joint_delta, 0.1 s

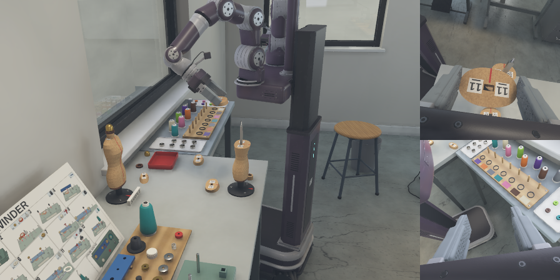R joints 70 -3 64 71 -154 -91 -153, 233 -374 343, 21 73 -65, 96 -28 -2, 60. L joints 68 2 59 70 143 -87 143, 43 503 350, -74 -21 -64, -27 96 1, 80. Torso joints 814. Base. Camera -556 1642 756, 45 -79 -41, -88 -48 -3

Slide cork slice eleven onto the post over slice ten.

R500499500500500500500500 L548502508505470534481491 B500500500
